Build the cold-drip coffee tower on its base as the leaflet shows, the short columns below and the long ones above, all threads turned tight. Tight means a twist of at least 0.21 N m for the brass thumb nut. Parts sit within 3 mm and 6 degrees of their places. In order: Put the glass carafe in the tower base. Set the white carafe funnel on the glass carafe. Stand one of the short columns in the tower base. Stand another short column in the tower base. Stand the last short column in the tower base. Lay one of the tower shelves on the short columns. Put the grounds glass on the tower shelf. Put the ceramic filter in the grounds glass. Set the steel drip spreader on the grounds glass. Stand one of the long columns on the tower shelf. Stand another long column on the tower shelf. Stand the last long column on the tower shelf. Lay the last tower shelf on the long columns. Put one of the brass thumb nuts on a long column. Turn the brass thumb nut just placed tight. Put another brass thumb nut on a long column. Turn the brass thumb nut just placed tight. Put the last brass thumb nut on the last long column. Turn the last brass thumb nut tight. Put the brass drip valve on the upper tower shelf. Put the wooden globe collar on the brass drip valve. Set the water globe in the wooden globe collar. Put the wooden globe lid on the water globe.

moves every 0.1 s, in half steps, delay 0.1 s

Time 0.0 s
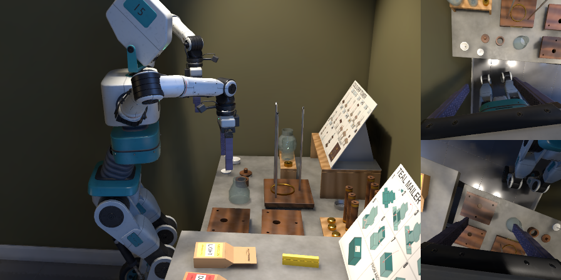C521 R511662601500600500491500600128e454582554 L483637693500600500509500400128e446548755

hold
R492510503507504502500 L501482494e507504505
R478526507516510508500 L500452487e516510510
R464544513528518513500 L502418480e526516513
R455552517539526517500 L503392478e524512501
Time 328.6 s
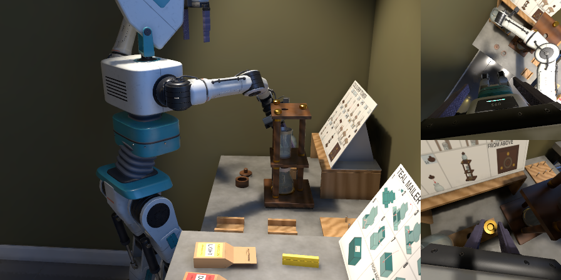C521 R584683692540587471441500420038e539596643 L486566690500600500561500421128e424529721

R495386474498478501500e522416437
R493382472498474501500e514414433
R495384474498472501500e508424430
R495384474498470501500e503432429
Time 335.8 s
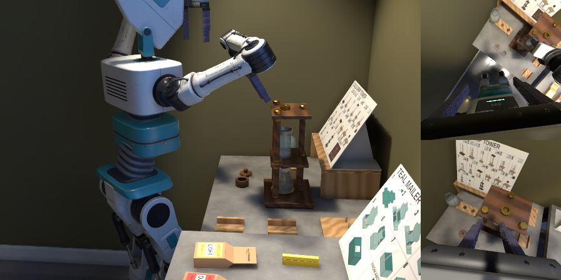C521 R549624657550586507515500401066e538565580 L485566690500600500561500421128e424529721

R458610531
R463614527e523518571
R466614524
R467614523501500502500
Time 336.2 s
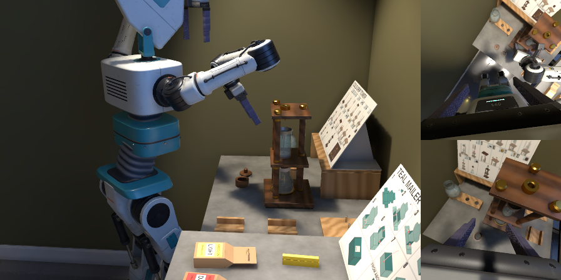C521 R541649663550586507515500401089e544569596 L486566690500600500561500421128e424529721

R467616523
R467616523
R467616523500502500500e509564592
R467616523e501570591
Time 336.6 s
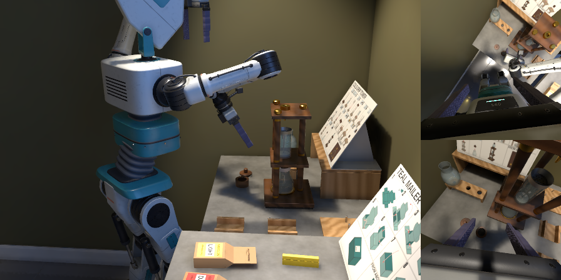C521 R534674668550586506514500401089e547582616 L486566690500600500561500421128e424529721

R469612522
R472604519501500502500
R474592518
R478572515
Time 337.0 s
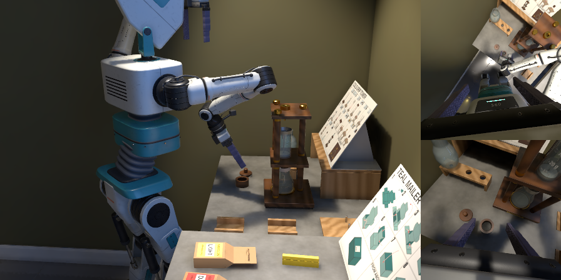C521 R528697672550586506513500401089e545599631 L486566690500600500561500421128e424529721

R486552511
R494526505
R498508501
R500500500
